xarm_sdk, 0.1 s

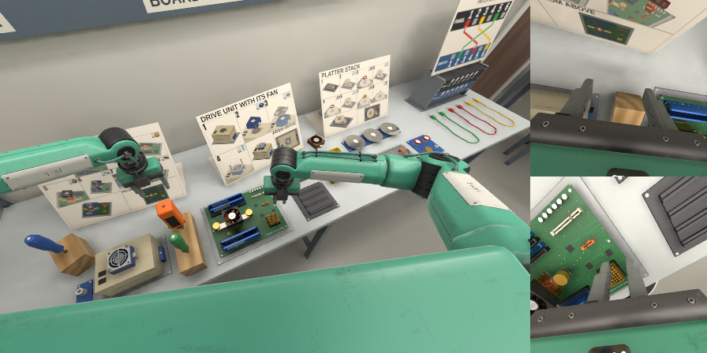R 477 -106 942, 1 0 -100, -13 -99 0, 22. L 540 313 998, 0 1 -100, 31 -95 -1, 70. Base. Camera 128 -8 1582, 58 -8 -81, -13 -99 0
right.set_servo_cartesian([477.0, -105.7, 941.9, 179.9, -0.6, -7.3])
right.set_gripper_position(168)
left.set_servo_cartesian([540.5, 312.8, 998.5, -179.4, -0.1, 17.9])
left.set_gripper_position(539)
base.move(0.0, 0.0, 0.0)

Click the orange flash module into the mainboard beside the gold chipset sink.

right.set_servo_cartesian([523.5, -137.9, 944.1, 180.4, -0.5, -26.9])
left.set_servo_cartesian([540.8, 312.8, 998.2, -179.4, -0.1, 17.9])
base.move(-0.1, -0.1, 0.0)
